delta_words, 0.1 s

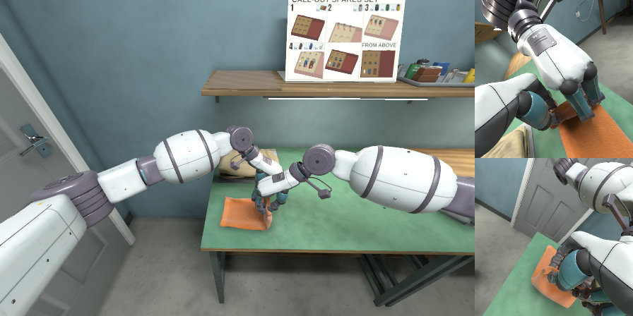R 104 522 395, -5 100 2, -99 -6 10, 2, tips 22 48 152, 30 71 154, 6 69 153. L 117 523 478, 2 100 1, -99 2 10, 0, tips 21 -48 153, 30 -67 155, 6 -64 155. Base. Head 0 37. Camera 1402, 0 60 80, 100 0 0

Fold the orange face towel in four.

R left 18 up 3 away 2 tipaway 0 close 2t501513495i500490497m500497499 L left 19 up 4 away 2 tipaway 0t502480492i499515494m501506497 B500500500
